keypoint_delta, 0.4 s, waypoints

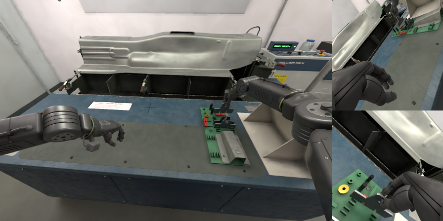R 354 444 588, 0 100 0, 8 0 100, 0, tips 12 33 105, 22 44 106, 5 47 105, -8 34 50, -18 33 45. L -185 391 283, 0 100 0, -50 0 -86, 13, tips 12 -27 105, 20 -52 105, 5 -53 106, -8 -34 56, -18 -33 50. Base. Head 0 40. Camera 1328, 0 65 76, 100 0 0

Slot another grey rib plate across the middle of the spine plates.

R469442446504501495499501504t502519492i496490496m500491495r500501499l500501499 L500500500498500496502500504t500500500r500500500l500500500 B500500500 E501500
